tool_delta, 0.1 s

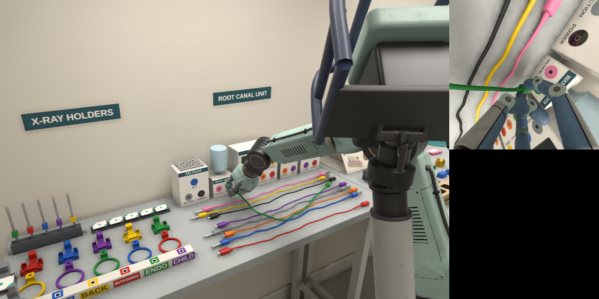R 32 512 932, -29 78 55, -37 -62 69, 19, tips 0 28 102, 12 1 144, -13 1 145. Base. Camera 553, -1 36 93, 100 2 0

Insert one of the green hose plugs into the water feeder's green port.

R500504503500500500485t500500499i482497490m519496490
